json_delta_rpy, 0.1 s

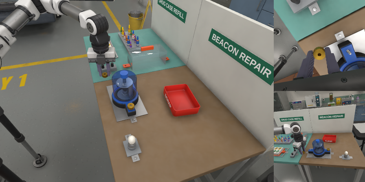R 661 -99 850, 0 0 -100, 91 -42 0, 25. Camera 481 -725 1322, 36 64 -68, 88 -48 1

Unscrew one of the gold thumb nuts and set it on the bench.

{"arm": {"position": {"x": -0.7, "y": 0.2, "z": -9.5}, "rotation": {"roll": 0.0, "pitch": 0.1, "yaw": -3.9}, "grip": 0.14}}
